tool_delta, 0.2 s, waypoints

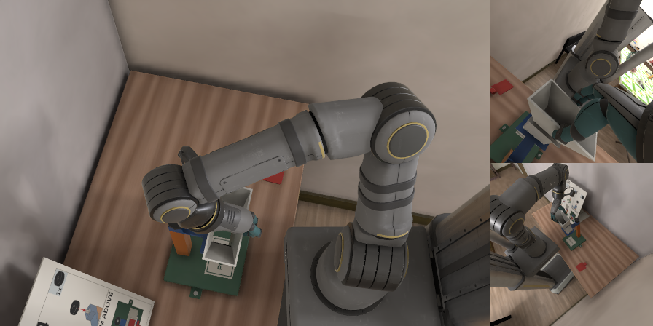R 1 840 259, -14 98 16, 97 17 -19, 51, tips 13 7 105, 18 70 105, 4 70 105. Base. Camera 1166, 3 91 40, 100 -3 0

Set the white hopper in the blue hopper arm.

R498501502497498500485t501517499i500489499m500493499 B500500500
